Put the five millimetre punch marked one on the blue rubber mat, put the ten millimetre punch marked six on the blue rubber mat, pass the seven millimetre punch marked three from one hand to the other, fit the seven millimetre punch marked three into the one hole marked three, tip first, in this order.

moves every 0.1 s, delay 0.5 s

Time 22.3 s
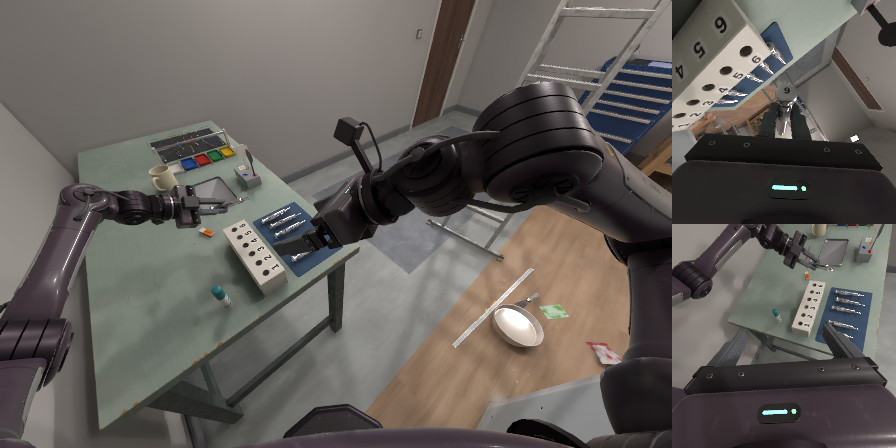C545 R483566315426561527542511590110e603551296 L412614383563549560465449579019e389585271

L542524500485494505500
L543524500485494505500
L543525500485494506500
L541526500485493506500
L539527499486493506500
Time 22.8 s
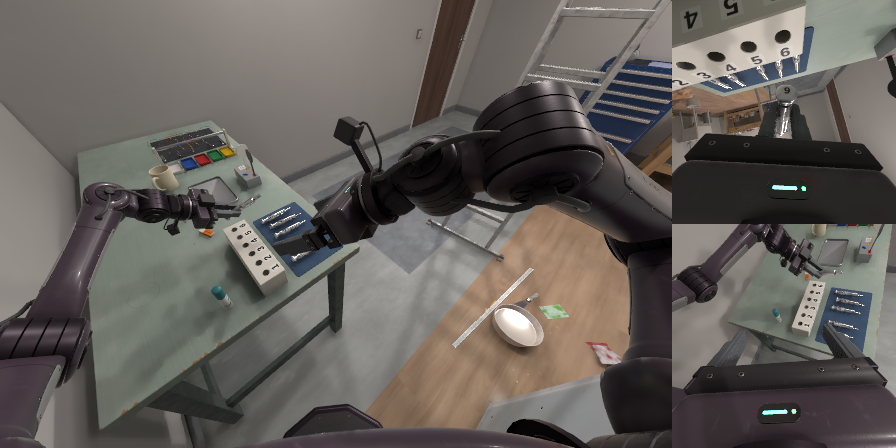C545 R483566315426561527542511590110e603551296 L422620384559559555450473582019e392588273

L535526498488493506500
L530525498489494506500
L522524498492496504500
L513522499496497502500
L505520498498499501500
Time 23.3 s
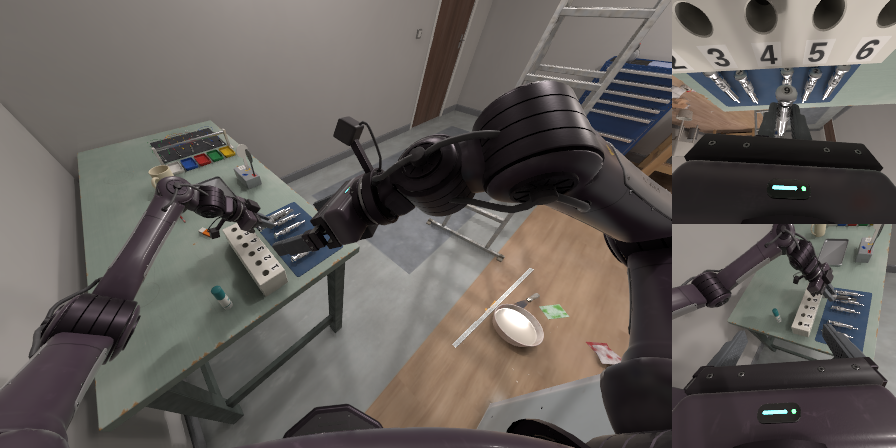C545 R483566315426561527542511590110e603551296 L447637384544581539441493580019e407590284

L501516498
L499510499
L500507498500500500511
L501503498
hold
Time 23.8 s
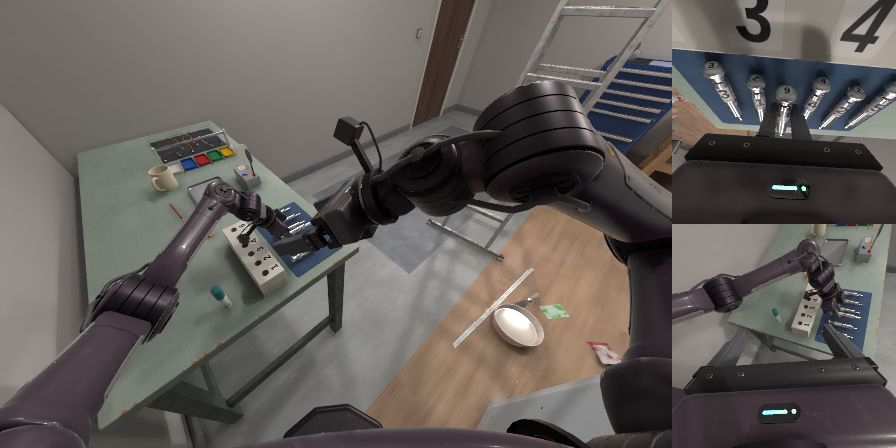C545 R483566315426561527542511590110e602551296 L458651384535588531435500576019e418590290

hold
hold
hold
hold
hold
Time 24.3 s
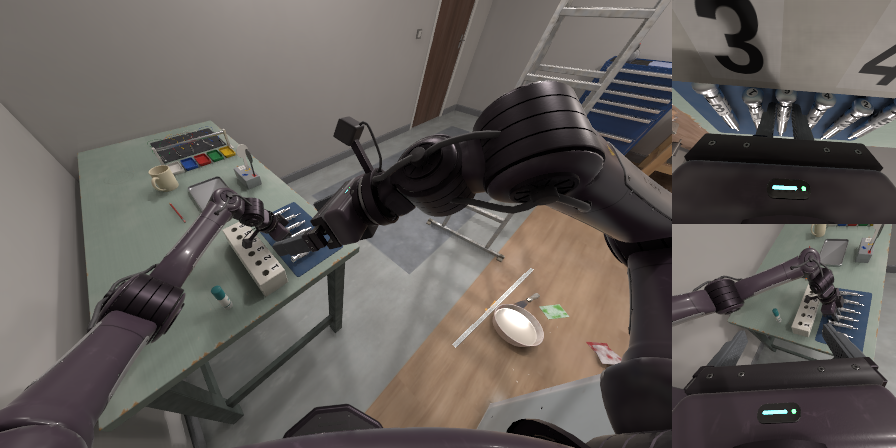C545 R483566315426561527542511590110e603551296 L458655385535588530435499576030e419590290

L499499498
L498499498
hold
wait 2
R499500503501498500500 L500494498
R497501508503497501460 L499488498
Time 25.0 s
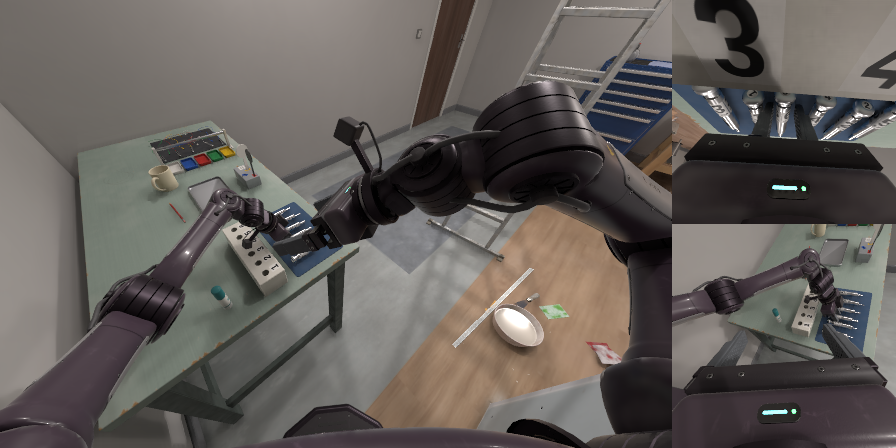C545 R483566315426561527542511590110e602551296 L457655385535588530435500576030e419590290

R495501515505494502460 L499480498
R493502522506491502460 L499475497501500499503
R493504527507489503500 L503475500503501498500
R492505529509488503460 L508479502505503497500
R492506529509488503460 L516486501508505495500
R492505526509489503473 L520493498510506494500
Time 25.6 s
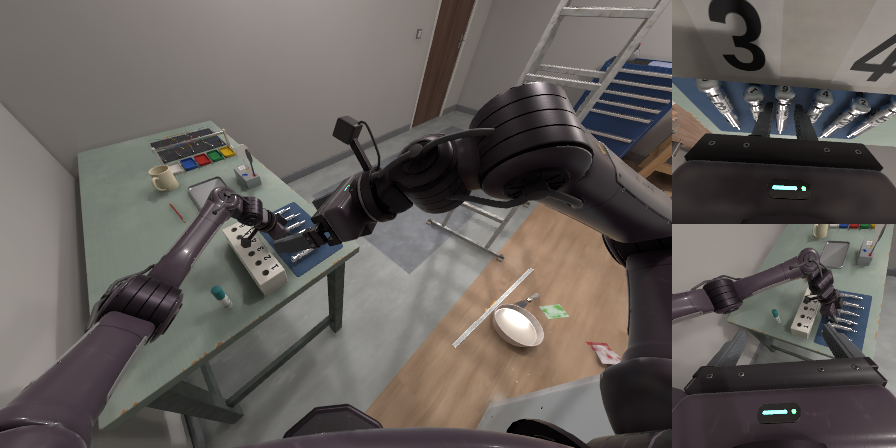C545 R482567317425560526540510591110e603552296 L457653384535588531435500576030e418590290

R494506521508491503500 L520496491511507495500
R495505515506492502500 L518496485512509496500
R497503509504494501500 L513498485512510499500
R498501506503497501500 L508499489511512503500
R499501503 L504499493514520509500
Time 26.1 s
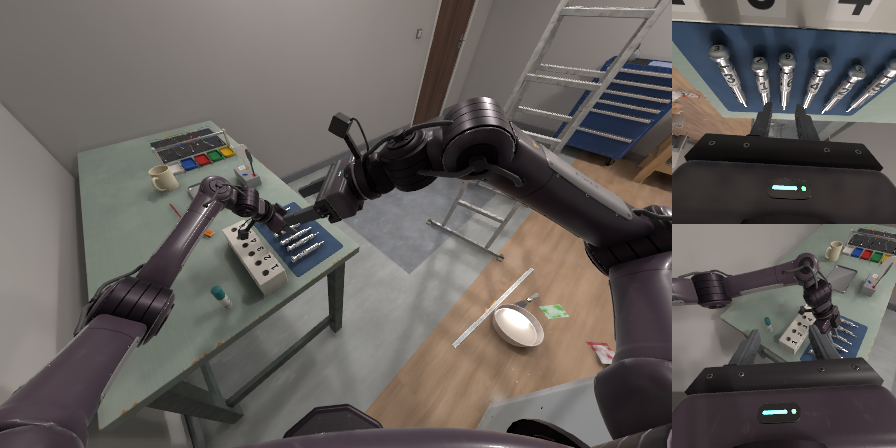C545 R478570334416552517517496598070e600559297 L462642385542583537439496579033e414593286

L502499497519527515500
R500499499 L500499499524533520500
L500499499526537522500
R500499499500499500500 L499499499527538523500
L499499499527539523500
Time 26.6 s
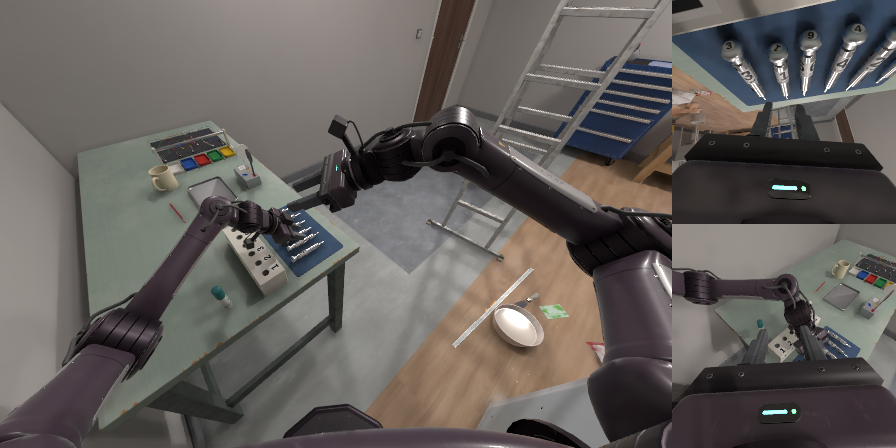C545 R476572341413549511506487599046e599561298 L469641379551574544457477588033e409599279

R500499499500500500500 L500499499527539523500
R500499498 L500499499527538523500
L500499498527538523500
L500498499527539523500
L500499499527539523500
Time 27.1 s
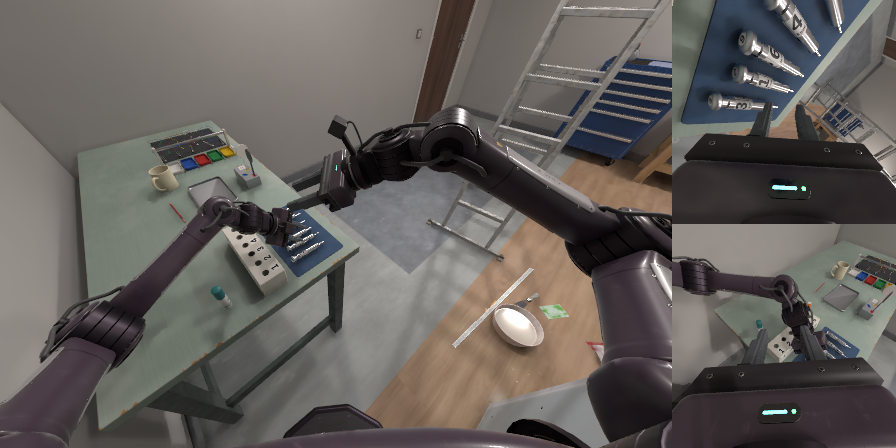C545 R476572341413549511506487599046e598561298 L469641379551573544525438574033e404593279

L499499499527538523500
L500499499525535521500
L501498498522530518500
L502499494516522512500
L504499489511514507500
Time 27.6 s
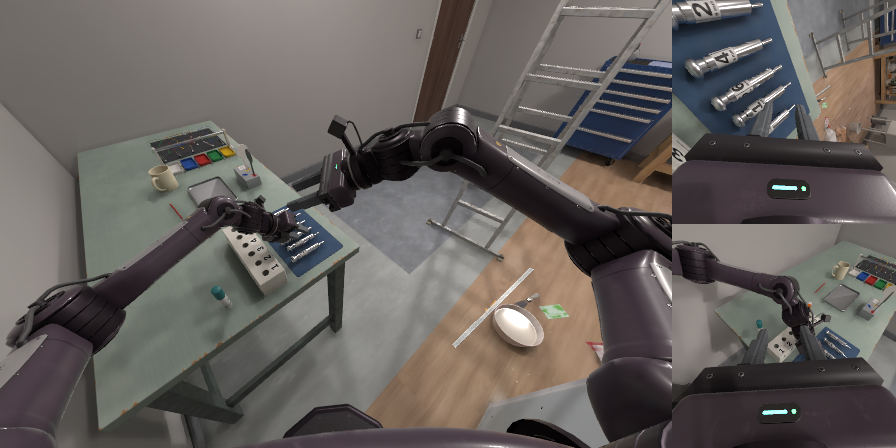C545 R475572341413549511506488599046e598561299 L469641379552574544583444497033e399585282

L506499483509509503500
L507499480507506501500
L507499481505503499500
L506499485504502498500
L503499491
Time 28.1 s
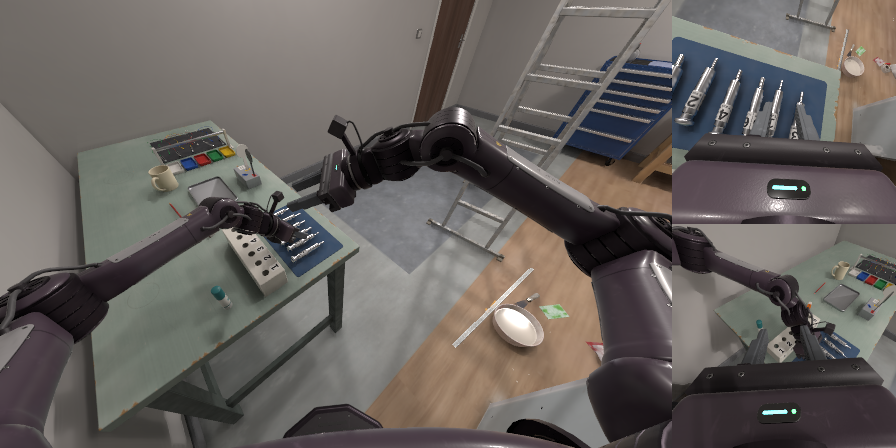C545 R475572341413549511506488599046e598561298 L470641378552573545571492430033e395578282

L502499496
hold
hold
hold
hold
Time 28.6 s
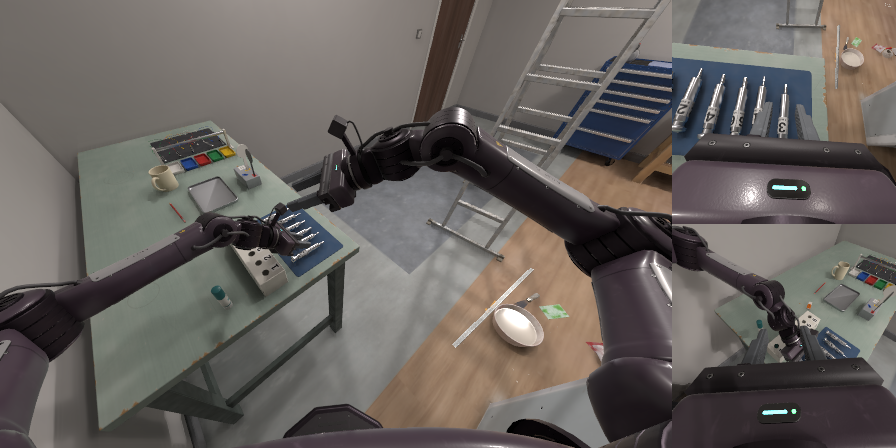C545 R475572341413549511506488599046e598561299 L473641370555568548565500424033e390580276

hold
hold
R501499498
hold
R500499498
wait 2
L502502501
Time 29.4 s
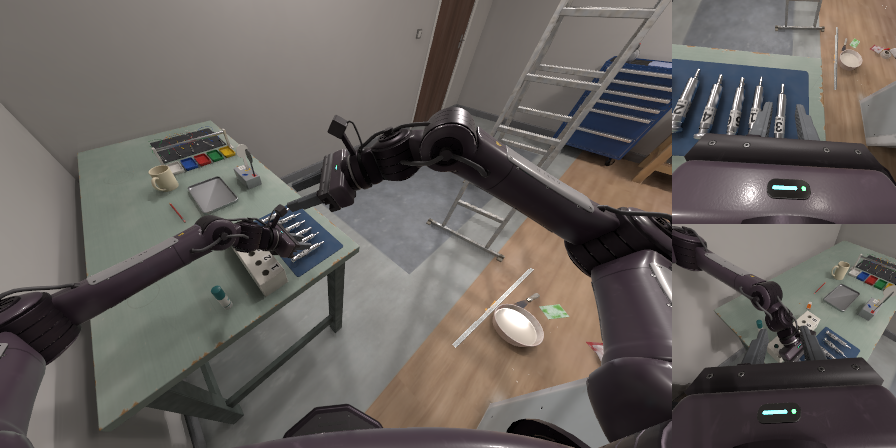C545 R475572341413549511506488599046e598561299 L473641369556568548565500424033e390580276

L504505503
L506510505
L508514507
L510517509
L511518510500501500500
L510517509
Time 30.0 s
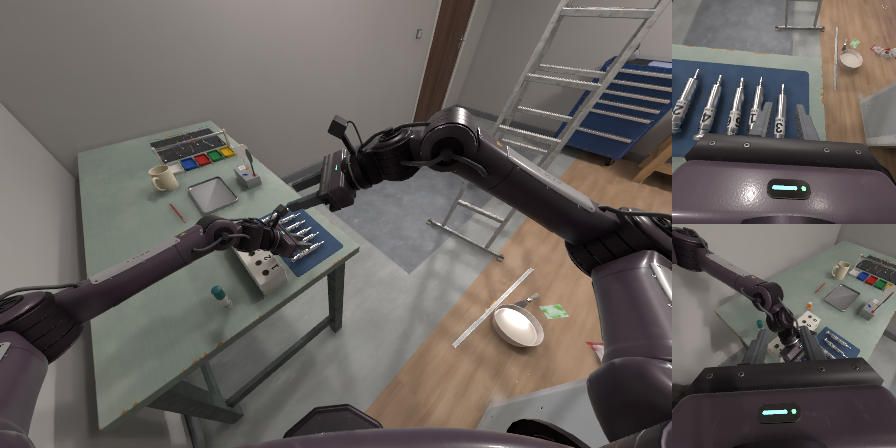C545 R475572341413549511506488599046e599561299 L474641369556568548565500424033e390580276

L508514507500500500468
L506510504
L504505502
L502502501
hold
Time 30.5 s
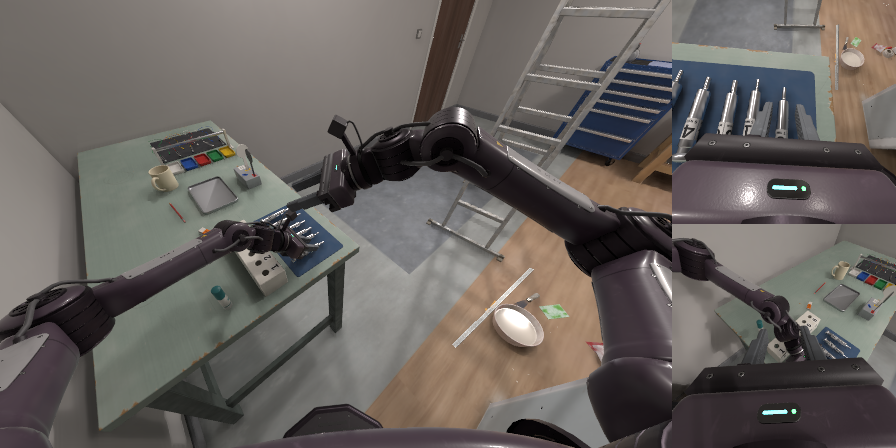C545 R475572341413549511506488599046e598561298 L479650374556568547564500423033e397584281

hold
hold
R499497500501498501500 L498494498500500499500
R499494501503496501500 L495486496499499497500
R498491504505494501500 L491473494497499495500
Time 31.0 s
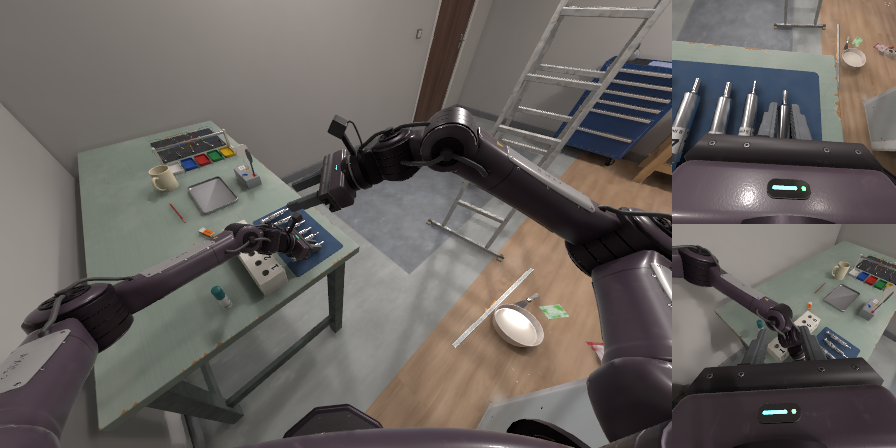C545 R475572341413549511506488599046e598561299 L482654377556568547564500423019e402586283

R496492506506491502500 L488462492495498493500
R495498510508489503500 L485455490493497491500
R495506513509488503500 L484453489493498489500
R495516516509488503500 L484453489492498489500
R494526518508488503500 L484455488490497488500
R495531518507490502500 L485458487490497488500
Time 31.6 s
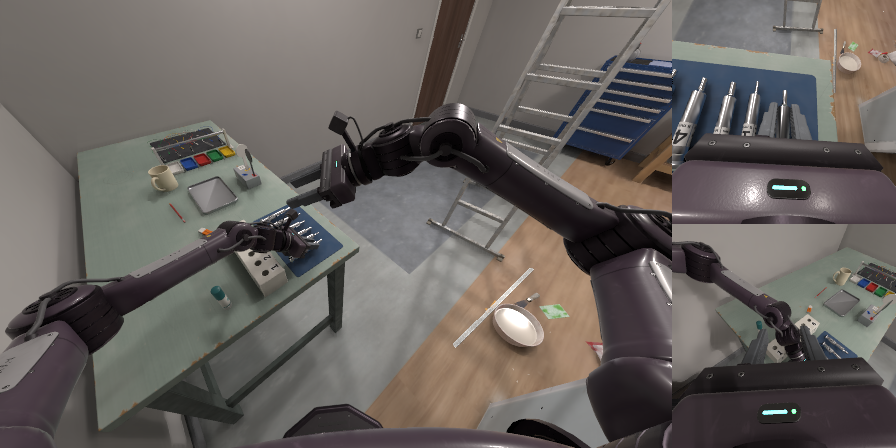C545 R475569342412547507498482598046e597560300 L479647375559566546565494424018e396583280

R495530516506492502500 L485462487489497488500
R497523511505494502500 L487467488489497487500
R499516507503496501500 L490473488488497487500
R500508503 L493481490488497489500
R500503501501500500500 L496487493487495491500
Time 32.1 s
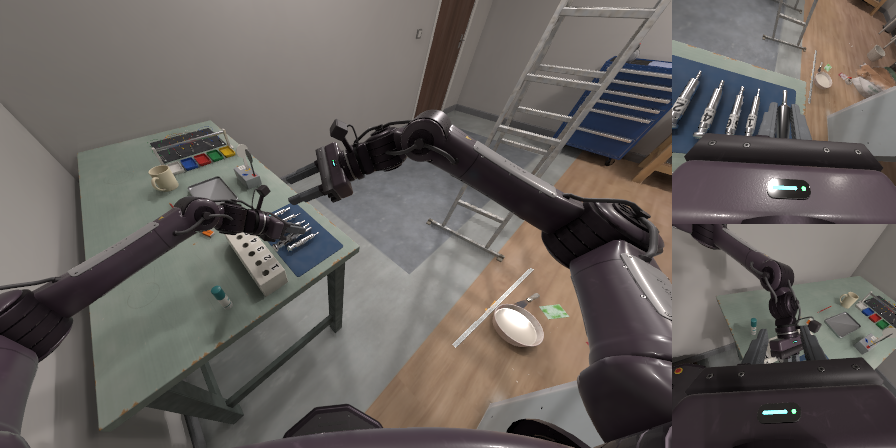C545 R472578352409542493478467592046e589561304 L470623369570559540566468432018e386576273

L498492496486493492500
L500496497484491493500
L501498498479488492500
L501499499474484490500
L501499499468481488500
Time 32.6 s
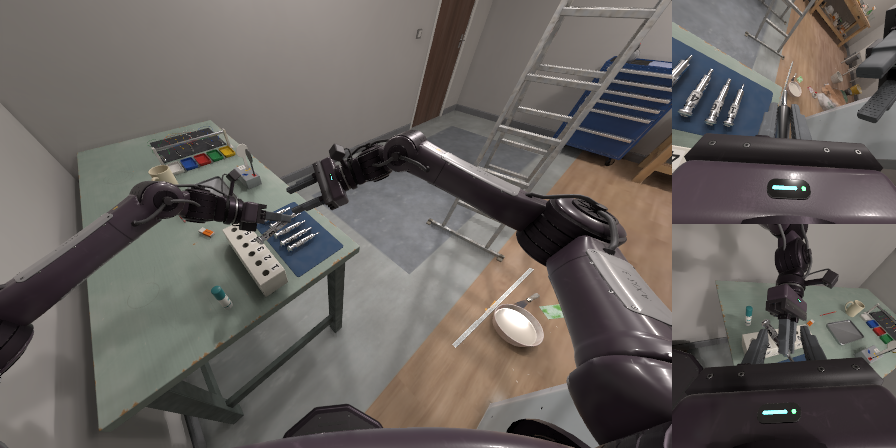C545 R470588357409540488471461587046e585562306 L464609364579551533560443444018e383575269

R501499498 L500499499465478486500
L500499499463477486500
L501498498463478486500
L501498498463478486500
L501499498463478486500
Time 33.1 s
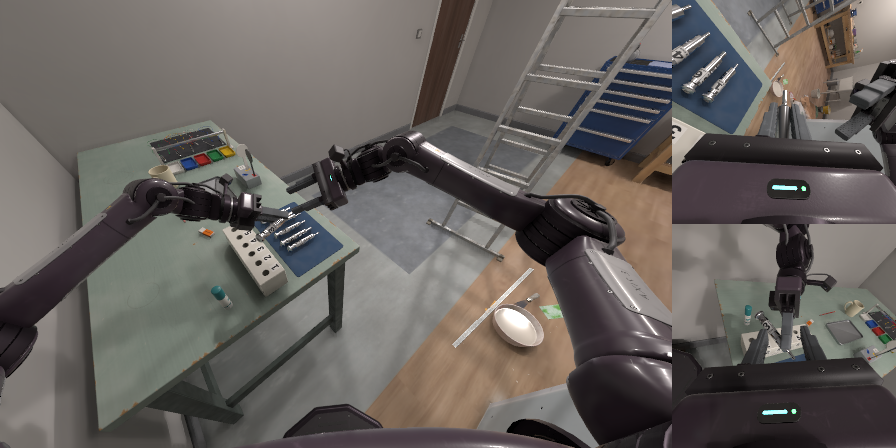C545 R470588357409540488471460587046e585562306 L463607363581549532555417490018e384578269

L501499499467479487500
L501499499472482489500
L501498498483490493500
hold
hold
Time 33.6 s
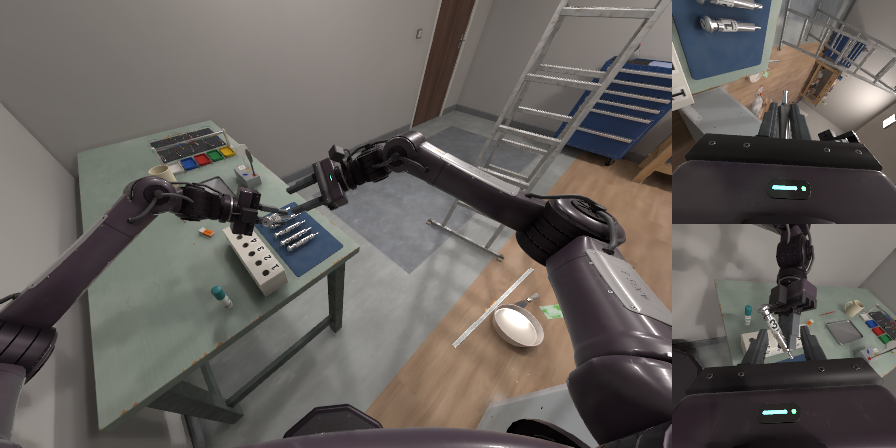C545 R470588357409540488471460587046e585562306 L463607363581550531519427566018e387583269

R499500498 L501499499500500500500
R495502498
R490504497
R486506496
R483507496
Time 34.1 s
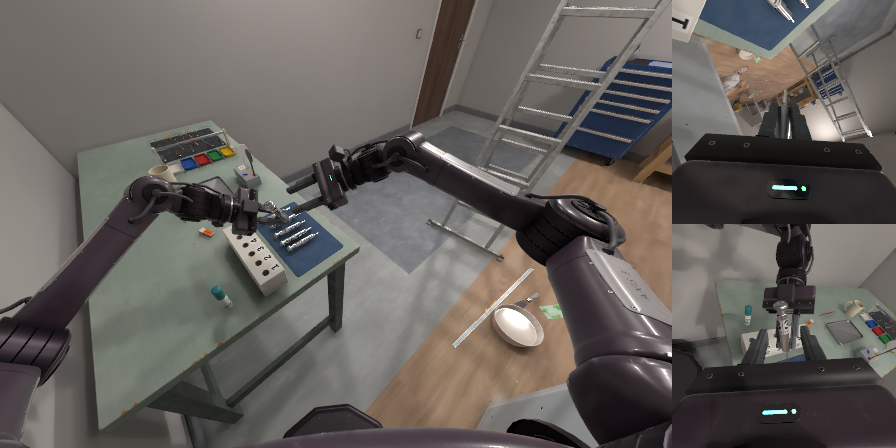C545 R470588357409540488471460587046e585562306 L463607363581549532494453588018e388585270

R482508496
R484507496
R487505496500500500460
R492503498500500500460
R495502498501500500460
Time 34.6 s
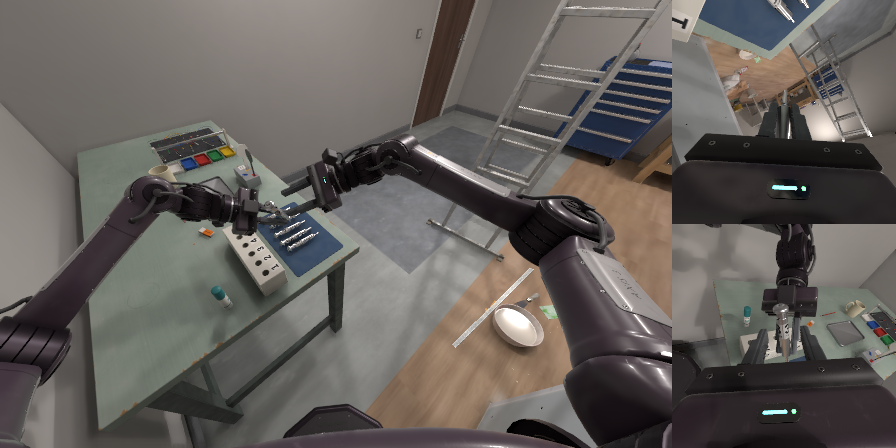C545 R465590356409540488471460587046e581564308 L463608363581549532494453588018e388585270

hold
R500500498500500500500
R501499498500500500462
hold
R501498499500500500500
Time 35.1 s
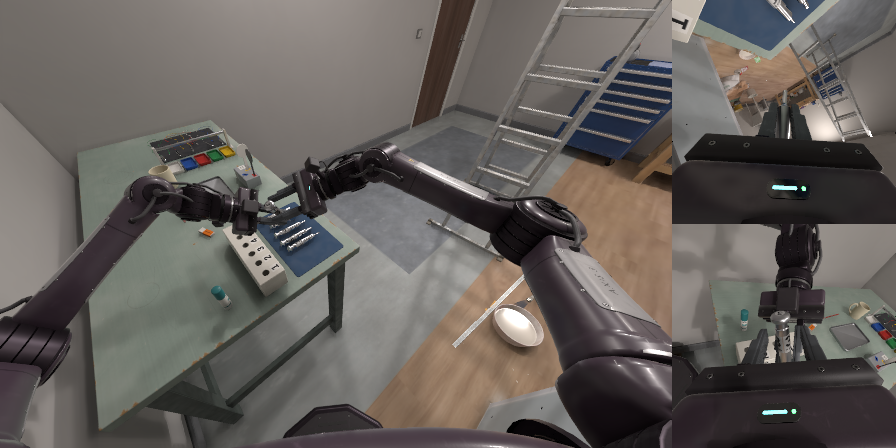C545 R457594355409541488471461587046e576565309 L463608363581549532494453588018e388585270

hold
hold
hold
L501499498500500500528
hold
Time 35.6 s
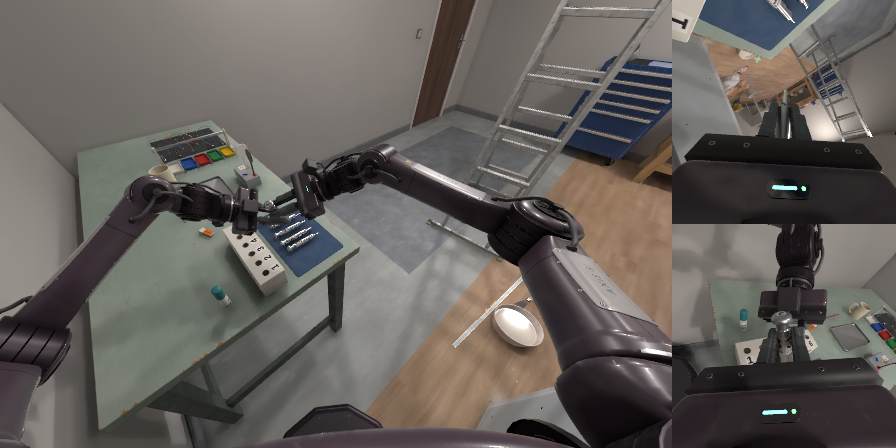C545 R457594355410541488471460587019e576565309 L463607363581549531494454588018e388585270

hold
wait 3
L499498498
R502499499 L495496497
R503500499499500501500 L490493494
R504501499497501502500 L484489492
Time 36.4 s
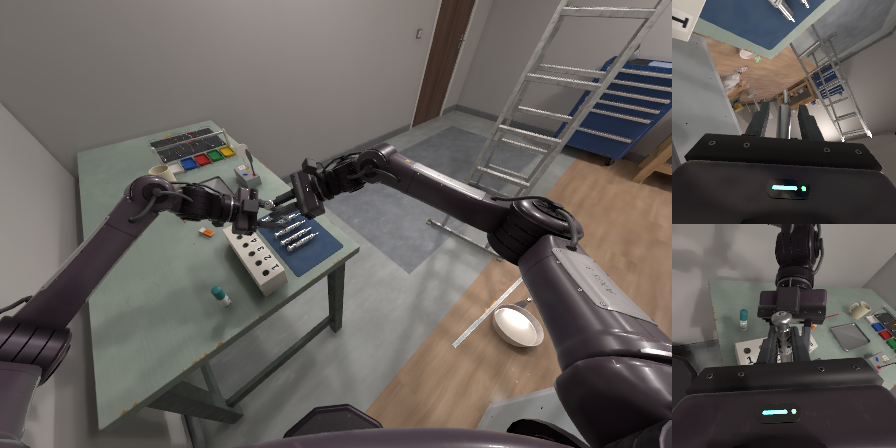C545 R457594355410541488471461587018e576565309 L463607363581549531494454589046e388585270

R503503500494502504500 L478485490
R502505501490502506500 L475482488
R498508501488502507500 L475483488
R490509500487503508500 L478485490
R481510500487503508500 L484489492
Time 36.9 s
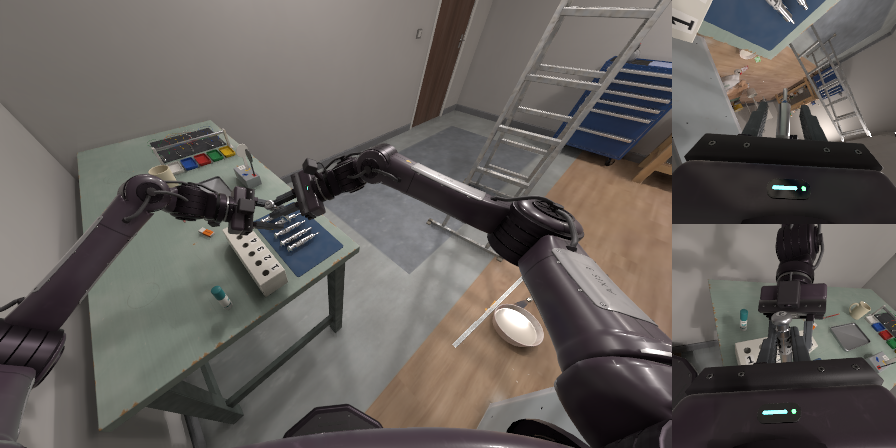C545 R457595355409540488471462588018e576566309 L460605362581549531494454589046e385583267

R474511500487503507500 L490492494
R467511499488503507500 L496495496
R463510499489503507500 L499497498
R464510499491502506500
R470512498493502504500 L501499498
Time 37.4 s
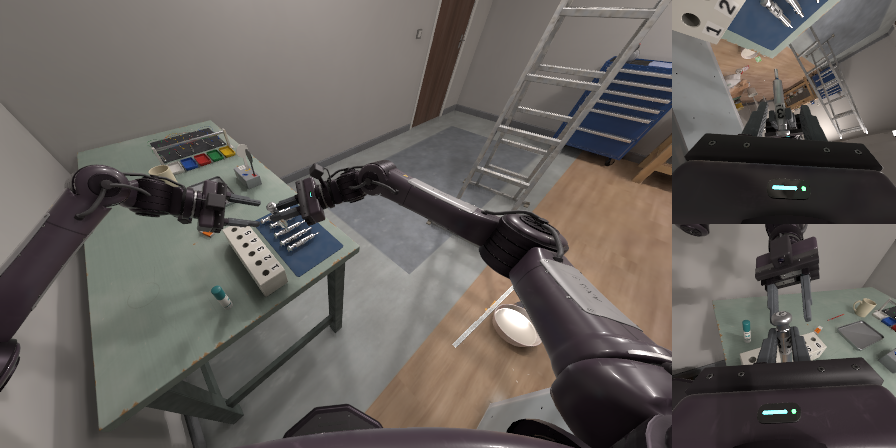C545 R454599356405526485479478595018e572576308 L446597357581549532494454588046e380578262

R479513498495501503500
R489513498
R496510498499501501500
R500507499
R501503498500500500500
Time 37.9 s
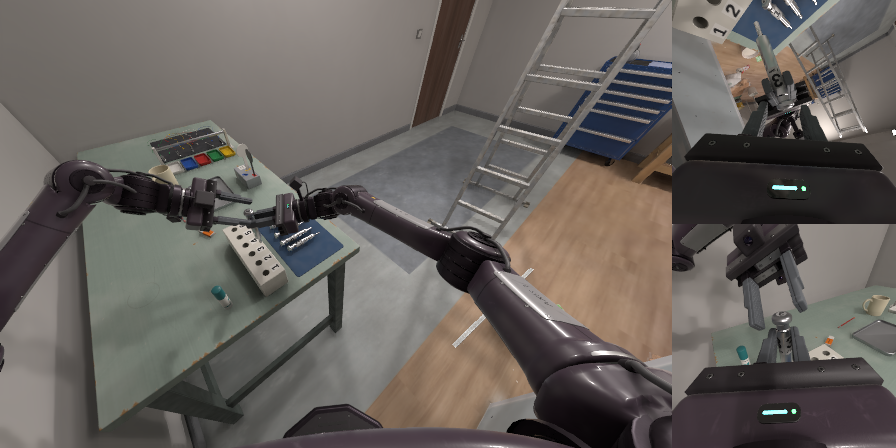C545 R437605357402512485484495599018e557582307 L444596356581549531494454589046e379578261

R501501498
hold
hold
hold
hold
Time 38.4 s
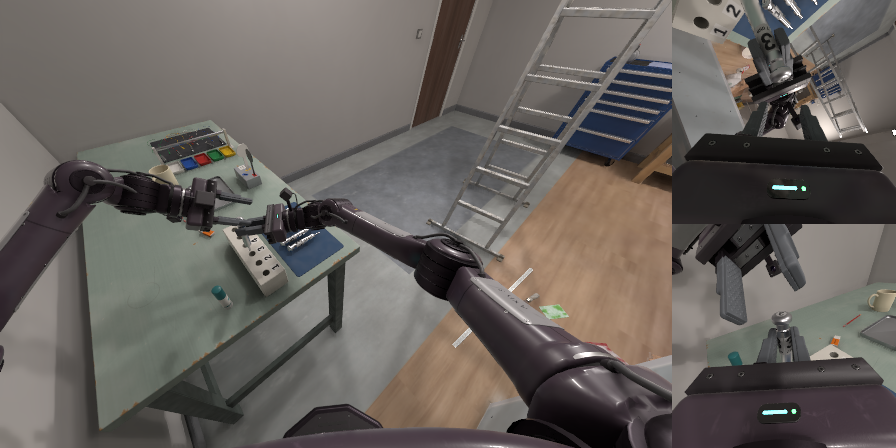C545 R430612356401508486486500599018e548585306 L444596356581549531494454589046e379578261

hold
R503497498 L502499498
hold
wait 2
R501502498
R501507498500500499500
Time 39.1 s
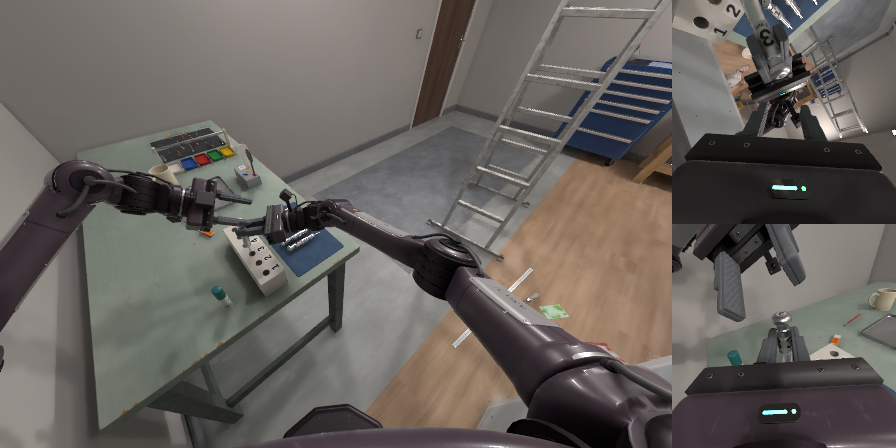C545 R430613356401509485485500599018e548585306 L444596356581549531494454589046e379578261

R501512498
R500514498501500499500 L502499499
R501514498
R501512498
R502511498500500500500
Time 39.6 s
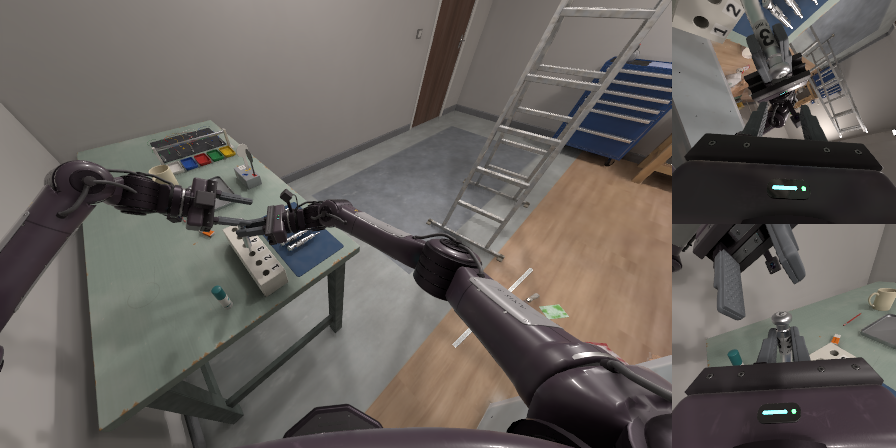C545 R430614356402509485485500599018e548585306 L444596356581549531494454589046e379578261

R502510498
R501512498
R502516499
R501514499
R501512499
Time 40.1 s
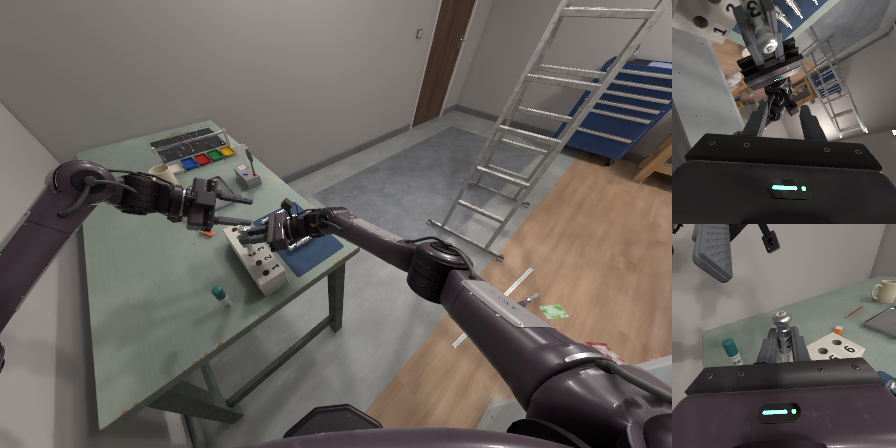C545 R430622356402511485485500599018e545586305 L445596356581549531494454589046e379578261

R502507499
R502503499
hold
hold
R502499499
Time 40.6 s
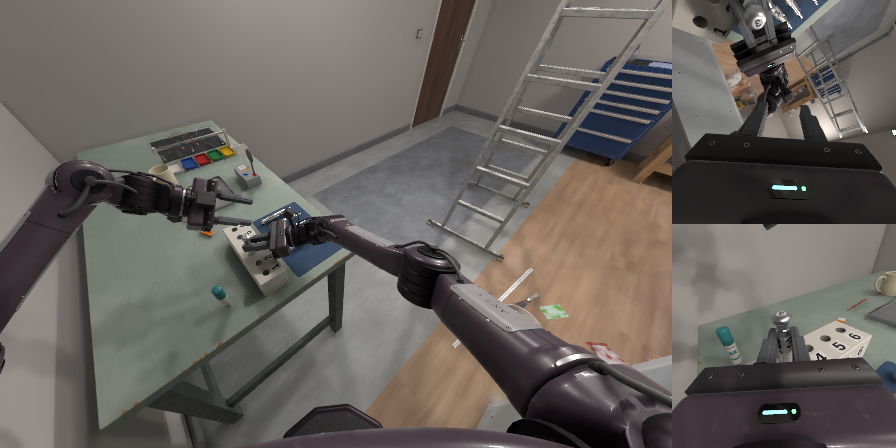C545 R430631356402511485485500599018e538587303 L445596356581549531494454589046e380578261

hold
hold
R502499499500501500528
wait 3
R501499497 L501499498
hold
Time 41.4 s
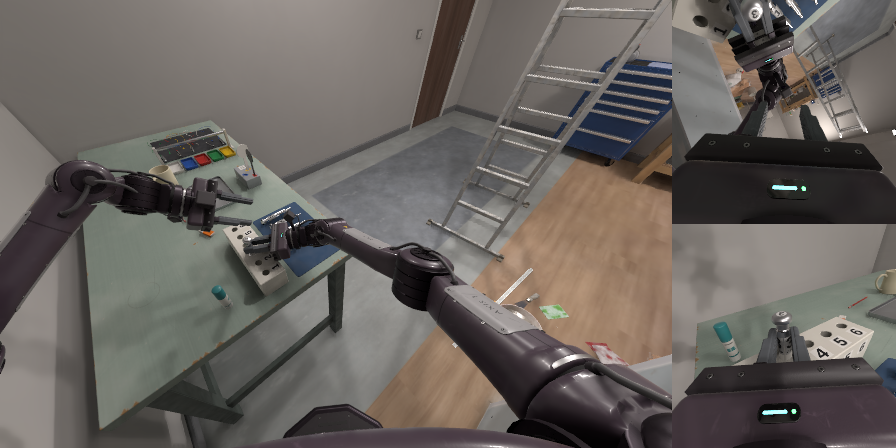C545 R430632356402511485485500599018e537587303 L445596356581549531494454589046e379578262

R503498497
R507497498
R513497500
R519497501
R525494501
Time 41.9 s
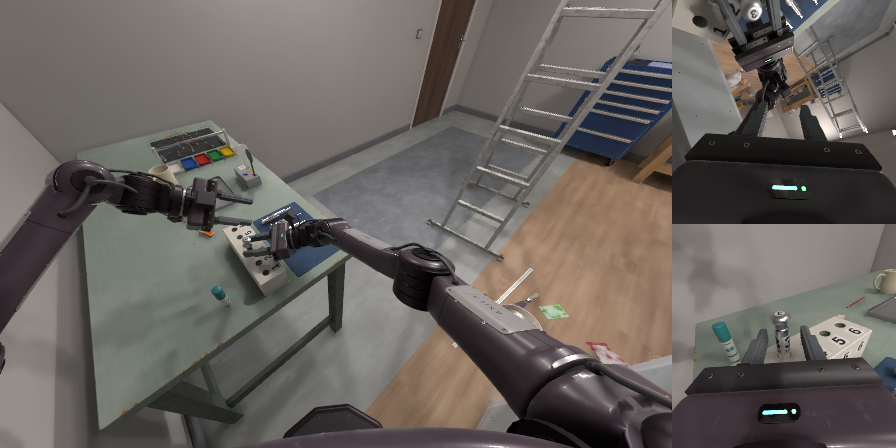C545 R430632357402511486486500599046e537588303 L445596356581549531494454589046e379578261

R530490502
R533484503
R534480503
R531478502e524496501
R527479502e519495500
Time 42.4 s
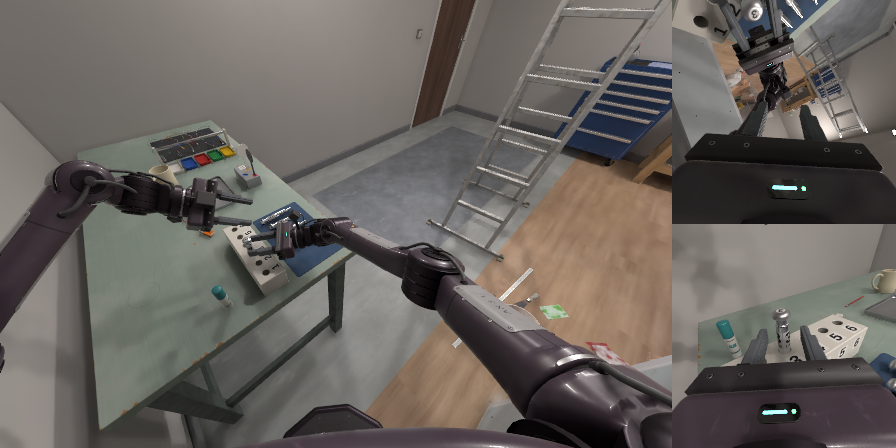C545 R435631357402511486486500599046e543588304 L445596356581549531494454589046e379578261

R520483501
R514488500
R508493499
R504496499
hold
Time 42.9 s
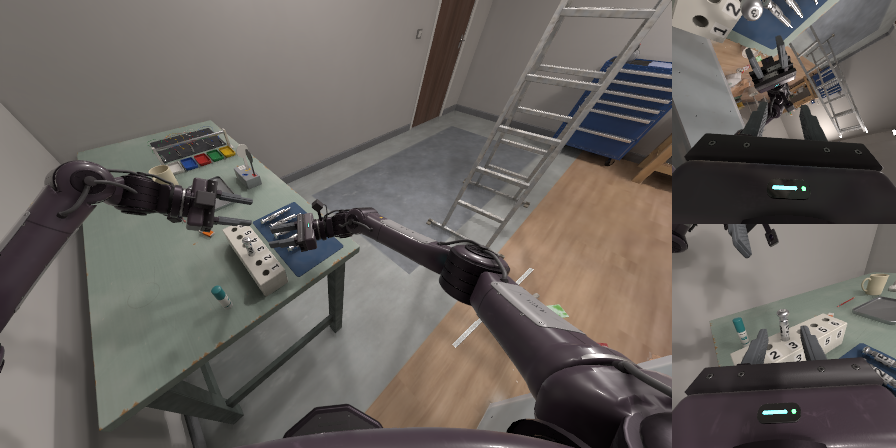C545 R452622360402511486486500599046e564587304 L444596356581549531494454589046e379578261

R502499499
hold
hold
hold
hold
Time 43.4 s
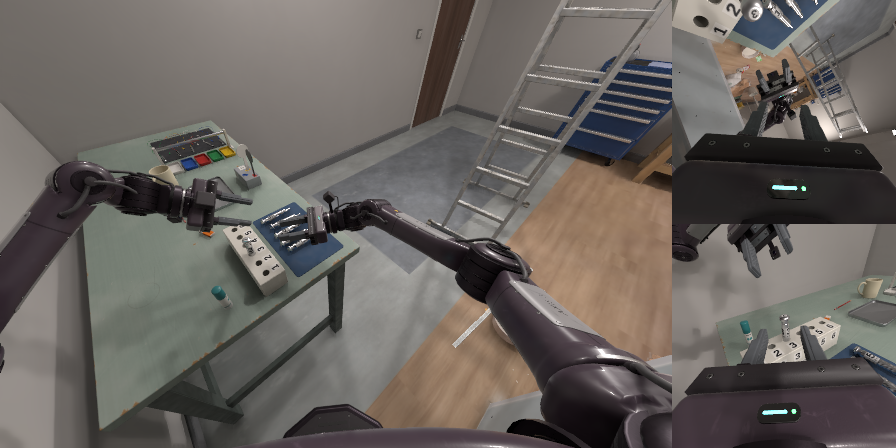C545 R458618360402511486486500599046e568586304 L444596356581549531494454589046e379578261

hold
R500499499
R500500499
hold
hold
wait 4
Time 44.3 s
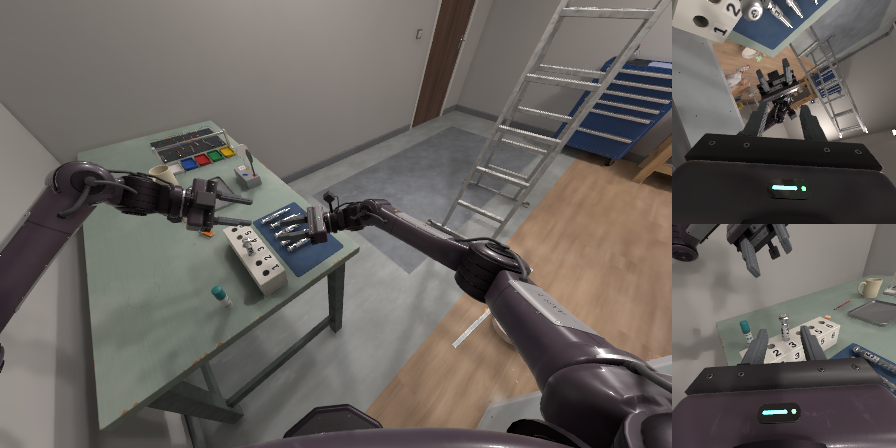C545 R458618361402511486486500599046e568586304 L444596356581549531494454589046e379578261

hold
hold
hold
hold
hold
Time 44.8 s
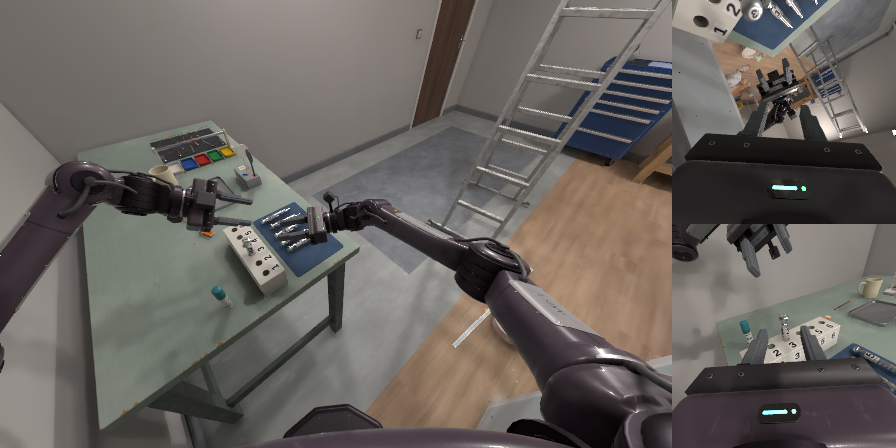C545 R458618361402511486486500599046e567586304 L444596356581549531494454589046e379578261

hold
hold
hold
hold
hold
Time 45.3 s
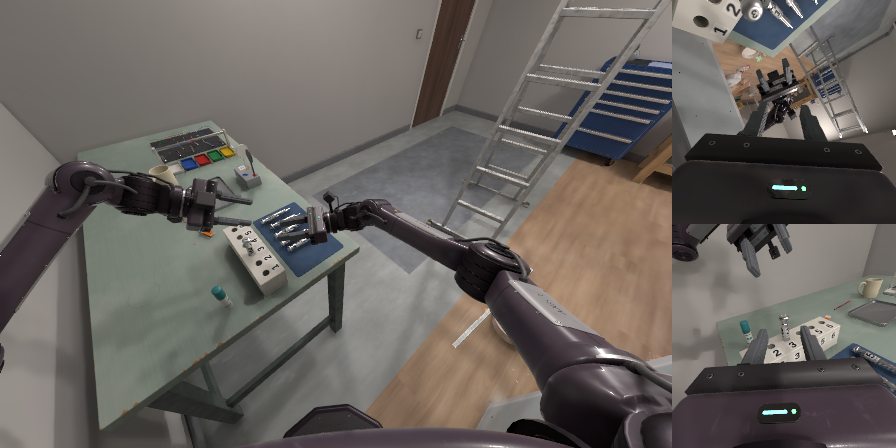C545 R458618361402511486486500599046e567586304 L444596356581549531494454589046e379578261

done
